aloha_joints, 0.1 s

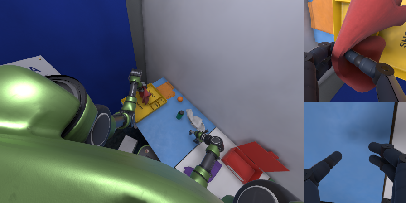R joints 19 -15 98 48 -78 91, 389 -223 92, 6 12 -99, -47 -87 -14, 44, tips 0 -31 145, 12 30 146, -12 30 146. L joints 18 18 84 -9 -110 -49, 588 350 208, 41 -22 -88, -78 42 -47, 3, tips 0 -8 140, 12 -28 146, -12 -29 146. Torso joints 793. Base. Camera 94 28 1001, 45 21 -87, 42 -91 0
[0.307, 0.306, 1.466, -0.162, -1.913, -0.850, 0.02, 0.000, -0.008, 0.140, 0.012, -0.028, 0.146, -0.012, -0.029, 0.146, 0.336, -0.261, 1.711, 0.844, -1.370, 1.590, 0.35, 0.000, -0.031, 0.145, 0.012, 0.030, 0.146, -0.012, 0.030, 0.146, 0.793, 0.000, 0.000, 0.000]

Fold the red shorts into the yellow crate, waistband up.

[0.306, 0.306, 1.467, -0.162, -1.914, -0.850, 0.00, 0.000, -0.020, 0.132, 0.012, -0.011, 0.141, -0.012, -0.014, 0.142, 0.336, -0.261, 1.711, 0.844, -1.370, 1.589, 0.35, 0.000, -0.031, 0.145, 0.012, 0.031, 0.147, -0.012, 0.030, 0.146, 0.793, 0.000, 0.000, 0.000]
